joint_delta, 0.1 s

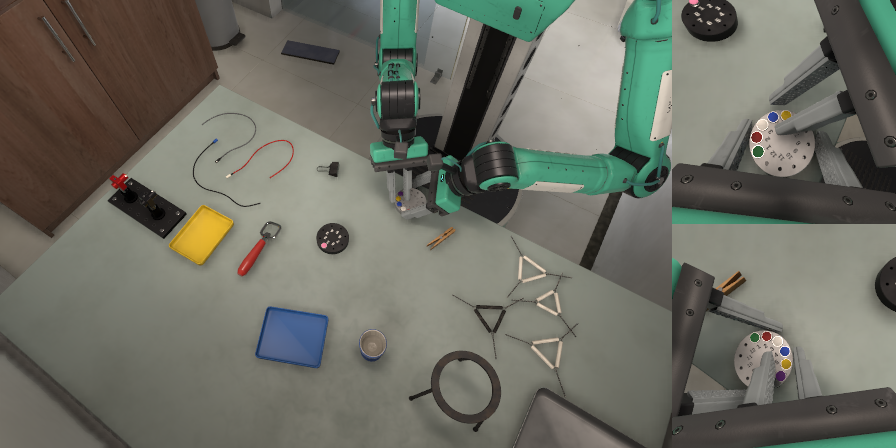R joints 8 -9 -31 114 3 -96 167, 487 55 33, 35 36 -87, 71 -70 0, 21. L joints 10 28 -31 121 -134 74 -21, 474 77 20, 28 -59 -76, -90 -43 0, 69. Torso joints 607. Camera 944 258 823, -36 -30 -88, -60 80 -3

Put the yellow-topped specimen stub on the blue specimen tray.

R497501501496500507499500 L500500500500500500500489
